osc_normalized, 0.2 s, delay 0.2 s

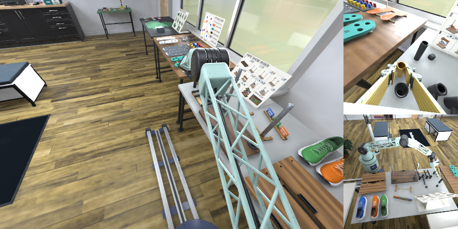R 1045 697 54, 70 -6 -71, -8 -100 0, 27. Base. Head 37 48. Camera 43 258 731, 53 41 -74, 61 -80 0

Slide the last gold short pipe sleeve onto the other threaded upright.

[-0.037, -0.074, 0.188, -0.006, -0.004, -0.019, 1.00, 0.000, 0.000, 0.000, 0.000, 0.000]
